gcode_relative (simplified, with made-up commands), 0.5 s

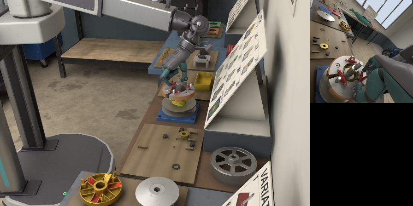R 625 -301 104, -4 -3 -100, -89 -46 4, 14, tips 17 23 104, 17 72 105, 7 33 70, -8 29 64, -17 31 57. Base. Camera 573 -1400 660, -2 87 -50, 100 0 -4

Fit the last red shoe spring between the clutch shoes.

G91 G1 X0.7 Y0.0 Z-1.8 A0.0 B0.0 C0.0 S0.6
